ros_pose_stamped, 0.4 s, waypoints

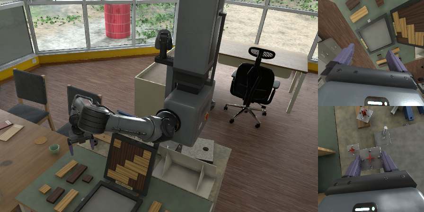R 345 -229 133, 60 -1 -80, -1 -100 0, 58. L 429 346 472, 0 0 -100, -60 -80 0, 94. Base. Camera -315 1081 1413, 34 -76 -55, -90 -44 5
right_pose: {position: {x: 0.3452, y: -0.2295, z: 0.1333}, orientation: {x: 0.949, y: -0.005, z: 0.316, w: 0.002}}
right_gripper: {position: 0.0576}
left_pose: {position: {x: 0.4290, y: 0.3462, z: 0.4720}, orientation: {x: 0.949, y: -0.317, z: 0.001, w: 0.001}}
left_gripper: {position: 0.0940}
base: {forward: 0.0000, left: 0.0000, turn_left: 0.000}

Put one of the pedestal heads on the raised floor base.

right_pose: {position: {x: 0.2214, y: -0.2825, z: 0.1544}, orientation: {x: 0.949, y: 0.000, z: 0.316, w: 0.001}}
right_gripper: {position: 0.0476}
left_pose: {position: {x: 0.4292, y: 0.3460, z: 0.4722}, orientation: {x: 0.949, y: -0.317, z: 0.001, w: 0.000}}
